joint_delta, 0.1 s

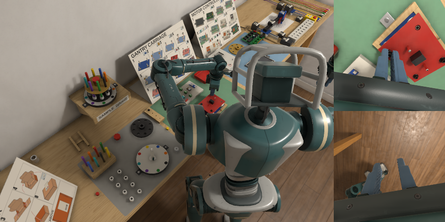R joints 103 73 -105 77 -85 88 -159, 458 -520 975, 0 1 -100, -30 -95 -1, 30. L joints 93 20 -103 92 91 -78 149, 463 49 918, 1 1 -100, -98 21 -1, 7. Torso joints 400. Base. Camera -473 318 1946, 62 -2 -78, -3 -100 0

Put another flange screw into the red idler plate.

L494499497498494505500493 B500500500
